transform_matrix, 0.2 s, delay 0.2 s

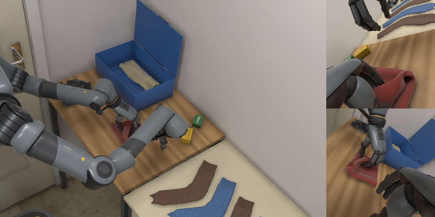R 621 -210 915, 0 -1 -100, 27 96 -1, 41, tips 17 18 124, 26 75 125, 6 75 125, -15 75 121. L 573 -27 843, -1 -1 -100, -77 64 1, 27, tips 17 -23 123, 25 -68 125, 6 -65 125, -14 -68 121. Base. Camera -69 -1134 2242, 42 57 -70, 84 -54 7
right matrix: -0.963 0.270 0.003 0.621 0.270 0.963 -0.009 -0.210 -0.005 -0.008 -1.000 0.915; gripper: 0.041; thumb: 0.017 0.018 0.124; index: 0.026 0.075 0.125; middle: 0.006 0.075 0.125; ring: -0.015 0.075 0.121
left matrix: -0.642 -0.766 -0.014 0.573 -0.766 0.642 -0.007 -0.027 0.014 0.006 -1.000 0.843; gripper: 0.027; thumb: 0.017 -0.023 0.123; index: 0.025 -0.068 0.125; middle: 0.006 -0.065 0.125; ring: -0.014 -0.068 0.121
base: 0.000 0.000 0.000

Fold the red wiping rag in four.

right matrix: -0.963 0.271 0.003 0.621 0.270 0.963 -0.009 -0.210 -0.005 -0.008 -1.000 0.915
left gripper: 0.013; thumb: 0.017 -0.029 0.124; index: 0.025 -0.060 0.125; middle: 0.006 -0.056 0.125; ring: -0.014 -0.060 0.121
